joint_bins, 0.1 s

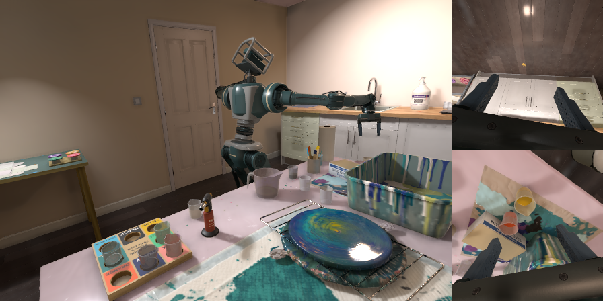R joints 76 68 -78 65 -109 101 -48, 423 -599 209, -26 -23 -94, 69 -73 -1, 86. L joints 108 73 -82 132 89 -83 46, 408 246 389, 49 -13 -86, 26 97 0, 87. Torso joints 425. Base. Camera -1060 -1197 539, 56 78 -26, 80 -60 -7

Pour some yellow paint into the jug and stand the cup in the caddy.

120 124 127 119 130 119 129 200 128 128 128 128 128 128 128 201 128 128 128 128
